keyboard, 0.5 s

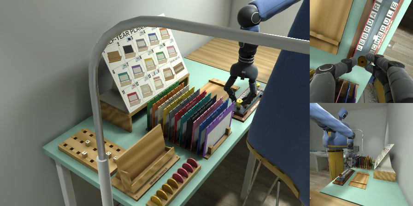R 362 779 1193, 0 100 0, 95 0 -32, 19, tips 0 -22 176, 15 19 178, -15 20 178. Base. Camera 856, 0 56 83, 100 0 0

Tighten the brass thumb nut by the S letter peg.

> d2 f1 w1 e50 x19 thumb 0 14 -6 index 0 -12 -5 middle 0 -12 -5
